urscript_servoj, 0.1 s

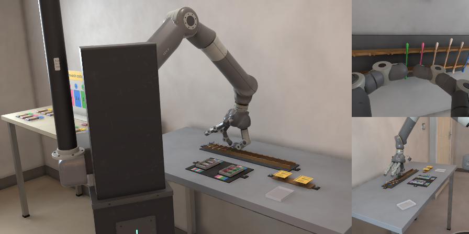R joints 60 48 -12 91 17 56 -135, 349 -523 39, 22 13 -97, 84 47 26, 7, tips 0 -16 158, 30 125 157, 0 14 160, -30 125 157. Torso joints 755. Base. Camera -1118 135 580, 93 -26 -24, -28 -96 -5
servoj([1.0387, 0.8380, -0.2046, 1.5882, 0.3021, 0.9850, -2.3544])
rq_move(244)
set_thumb([0.000, -0.016, 0.158])
set_index([0.030, 0.125, 0.157])
set_middle([0.000, 0.014, 0.160])
set_ring([-0.030, 0.125, 0.157])
set_torso([0.755])
set_base([0.000, 0.000, 0.0000])

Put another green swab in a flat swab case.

servoj([1.0399, 0.8471, -0.2028, 1.5874, 0.3108, 0.9742, -2.3482])
rq_move(243)
set_thumb([0.000, -0.017, 0.158])
set_index([0.030, 0.125, 0.158])
set_ring([-0.030, 0.124, 0.157])
